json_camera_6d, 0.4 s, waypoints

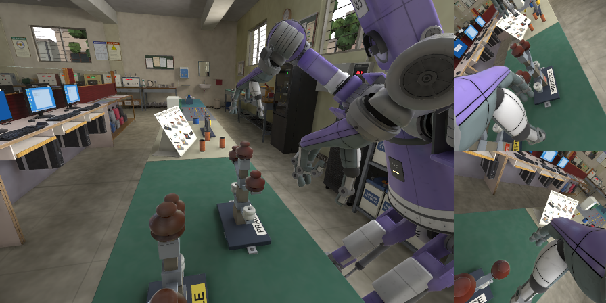R 61 -124 657, -2 94 33, -71 -25 66, 96, tips 15 -10 123, 24 104 125, 6 104 125, -10 40 66. L 170 65 375, -2 94 34, 50 30 -81, 60, tips 15 -9 125, 24 -84 125, 7 -84 125, -10 -40 66. Base. Camera 456, 2 -94 -34
{"right": {"position": [0.061, -0.124, 0.657], "rotation": [-0.701, 0.221, -0.678, -0.713, -0.247, 0.657], "gripper": 0.096, "thumb": [0.015, -0.010, 0.123], "index": [0.024, 0.104, 0.125], "middle": [0.006, 0.104, 0.125], "ring": [-0.010, 0.040, 0.066]}, "left": {"position": [0.170, 0.065, 0.375], "rotation": [0.865, -0.154, 0.478, 0.502, 0.304, -0.810], "gripper": 0.060, "thumb": [0.015, -0.009, 0.125], "index": [0.024, -0.084, 0.125], "middle": [0.007, -0.084, 0.125], "ring": [-0.010, -0.040, 0.066]}, "base": [0.000, 0.000, 0.000]}

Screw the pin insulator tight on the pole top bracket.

{"done": true}
